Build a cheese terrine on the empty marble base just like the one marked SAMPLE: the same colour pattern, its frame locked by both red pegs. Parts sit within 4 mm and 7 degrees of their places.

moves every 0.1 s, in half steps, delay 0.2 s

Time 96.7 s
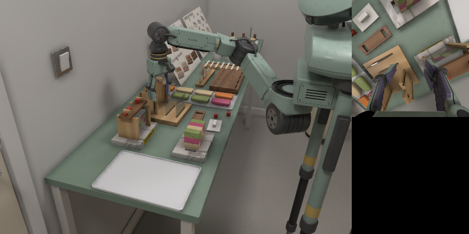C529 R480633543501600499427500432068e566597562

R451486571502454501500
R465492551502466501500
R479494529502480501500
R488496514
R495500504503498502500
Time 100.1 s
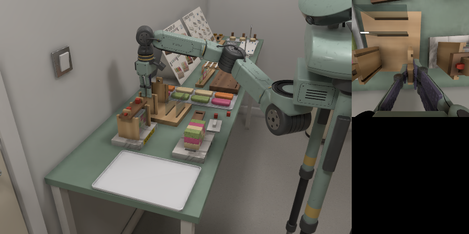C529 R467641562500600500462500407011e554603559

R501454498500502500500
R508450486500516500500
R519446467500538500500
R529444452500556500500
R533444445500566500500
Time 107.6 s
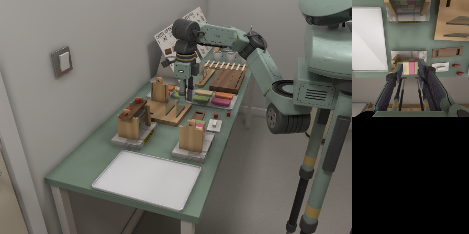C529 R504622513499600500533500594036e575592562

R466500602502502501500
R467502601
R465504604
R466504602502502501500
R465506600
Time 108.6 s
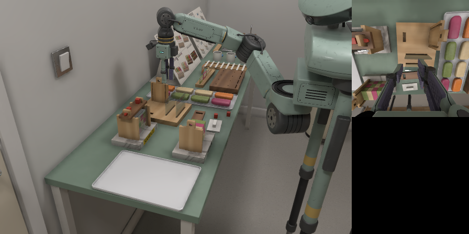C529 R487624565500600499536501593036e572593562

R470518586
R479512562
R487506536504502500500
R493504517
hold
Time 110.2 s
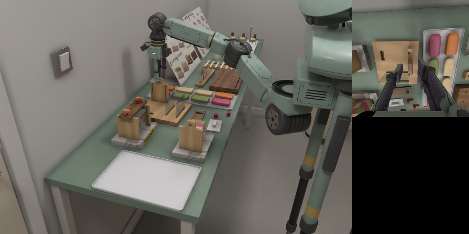C529 R478637590500600500538500593036e560599561

R501522498500500500500
hold
R500500500
hold
R500500500500500500464
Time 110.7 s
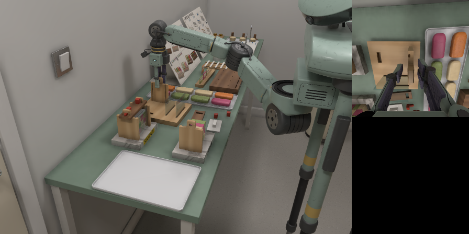C529 R478642590500600500537500593036e562602562

R500500500
hold
hold
hold
hold
hold
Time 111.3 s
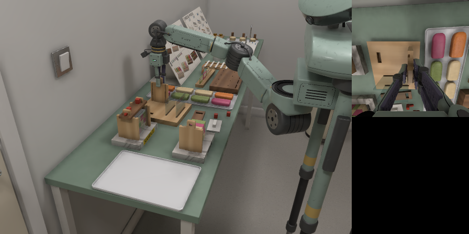C529 R478642590500600500537500593012e562602562

hold
R500498500
R500484500
R500468500
R501456498
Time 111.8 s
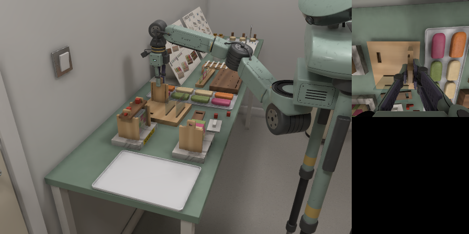C529 R478641590500600500537500593011e562601562

R502448497
R510432483
R520420468
R532420451500498500500
R541430436
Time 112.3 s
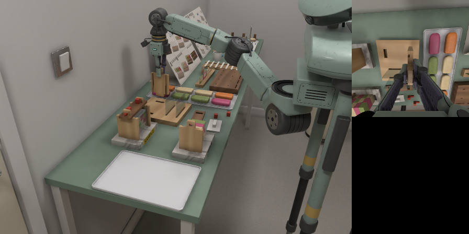C529 R480625586499600501537500593011e562593559

R547454421
R553476413498498499500
R556492408
R557498406497498498500
R557504406
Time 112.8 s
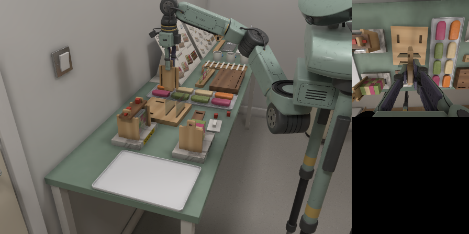C529 R492614568499600502536499593011e574587560

R557508406498498499500
R553520408498498499500
R552534410497498498500
R549548415497498498500
R547558423
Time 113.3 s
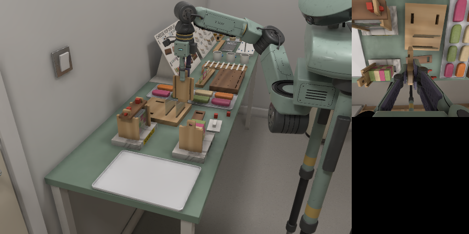C529 R508618540499600502534499594011e591586561

R546564425498498499500e524526511
R544562426e519524511
R532548442
R522534460
R512518479
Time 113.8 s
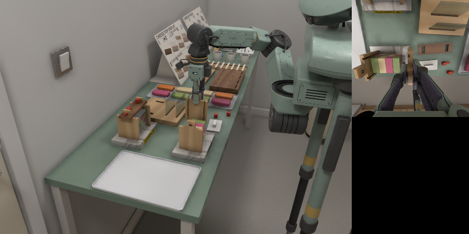C529 R520633521500600502533499595011e598590562

hold
R500500500498498499500
R500500500
hold
hold
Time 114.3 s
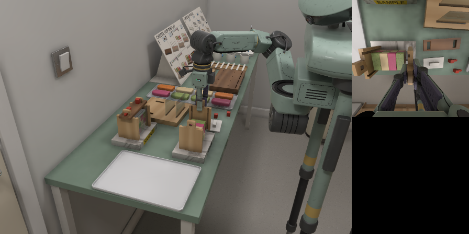C529 R521635519500600500532500595011e598591563

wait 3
R498504492
R494508485
R494508485501500503500
R497504489
R500502496
R499502497
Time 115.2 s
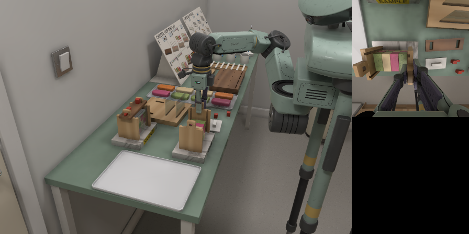C529 R520637516499600501532500595011e596591563

R500506500
R500510500
hold
hold
hold
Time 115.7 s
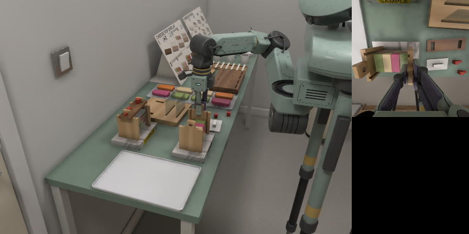C529 R520638516499600500532500595011e596591563

R500508500
R500516500
R500516500
R500508500
R500504500
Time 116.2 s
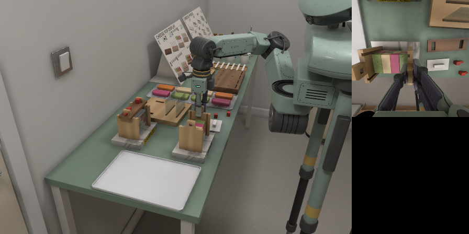C529 R520641516499600501532500595011e596592563

hold
hold
R500502500500500500515
hold
R500502500
hold
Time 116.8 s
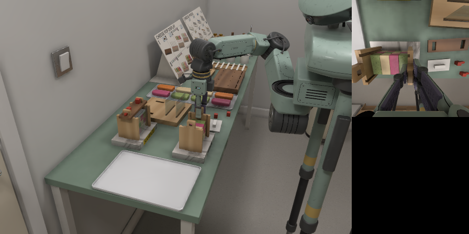C529 R520641516499600500532500595014e596592563

hold
hold
R500492500
R500480500
R500460500
R499440502
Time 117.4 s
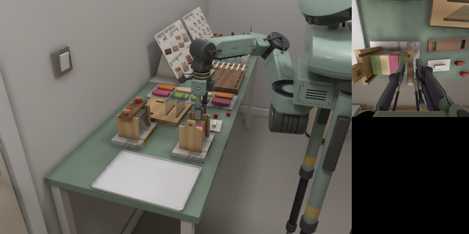C529 R520640516499600500532500595027e596591563

R493436517500484500500
R485446544501460498500
R478460563501444498500
R475472569498438499500e486522508
R473486572500436500500e496508503
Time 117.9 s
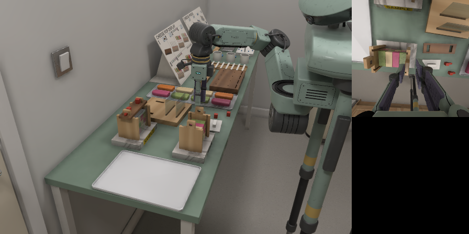C529 R518626522499600501514500599027e594592563

R474506570502436501500e505498498
R474526570502436501500e502512505
R474544570503436499500e501518507
R473552572503434499500e498522508
R475550573500436500500e500514504
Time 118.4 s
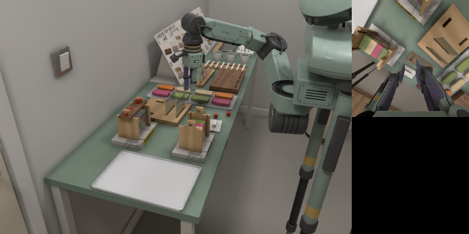C529 R512625539499600499462500592027e594594564

R474544570500436500500e494518506
R477540570502438501500e493514505
R478534561502446501500e495504502
R485524544502462501500e495504502
R491514525502478501500
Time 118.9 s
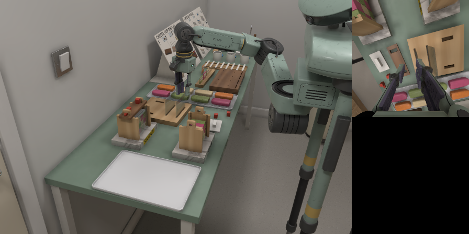C529 R505639560500600499414501550027e592598566

R497506510502490501500
hold
R500500500
hold
hold
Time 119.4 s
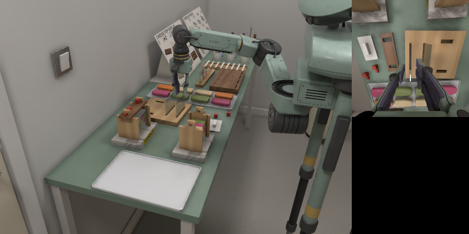C529 R503641564500600500407500537027e591600566

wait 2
R500514500
R500526500
R500532500
R500528500
R500518500
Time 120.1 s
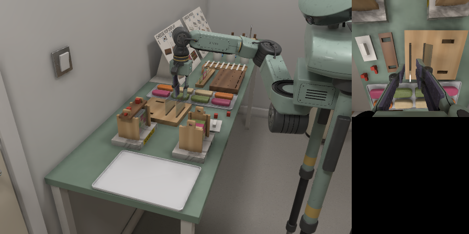C529 R503644564500600500407500537027e591601567

hold
hold
hold
R500500500500502500473
hold
hold
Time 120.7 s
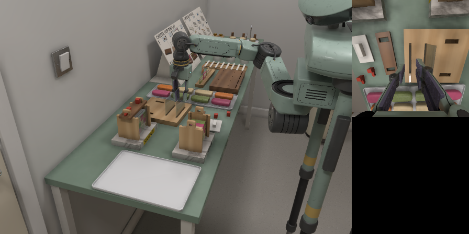C529 R503648564500600500407500537027e592603567

hold
hold
hold
hold
hold
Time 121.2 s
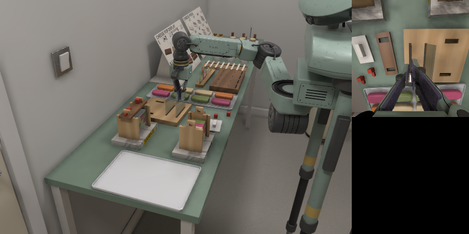C529 R503648564500600500407500538005e592603567

R500492500
R500476500
R501462498
R499454497
R501452478500498500500
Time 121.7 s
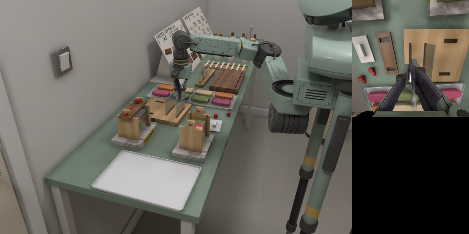C529 R503646564500600500407500538004e592602567

R505452446
R507454417500498500500
R510454405500498500500
R509454402500498500500
R508454399498496499500
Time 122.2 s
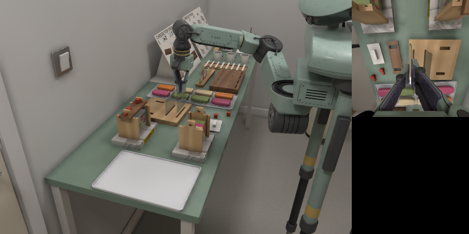C529 R504633553500600500407500537004e591595565

R508454399
R510454400498498499500
R511458398498498499500e479456477
R510466396498496499500e464474482
R507480410e456498494
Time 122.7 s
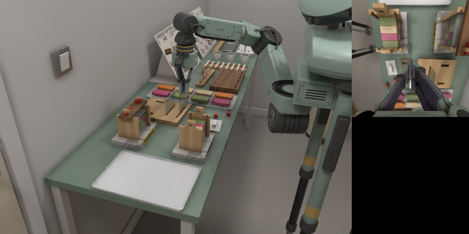C529 R507619524500600501406500534004e585582559

R504500431e464504498
R504510461
R502506485
R499502497
hold
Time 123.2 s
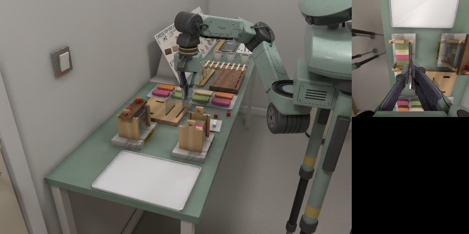C529 R508617505500600500406500533004e578581557

R500500500
hold
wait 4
R500504500499498502500
R500508500
R500508500
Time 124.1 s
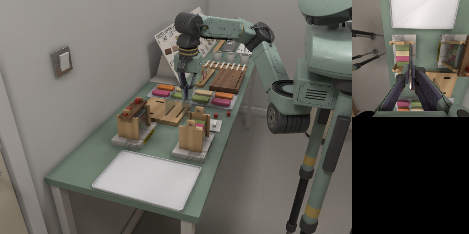C529 R508618505500600500405500532004e578581557

R500506500
R500510500
R500512500
hold
R500502500
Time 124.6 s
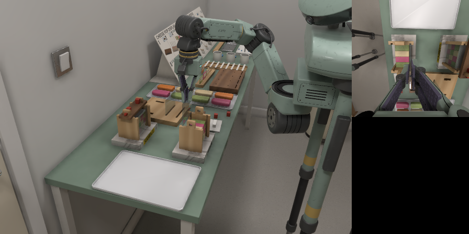C529 R508620505500600499405500532004e578582558

hold
hold
R500514500
R500530500
R500544500
R500554500
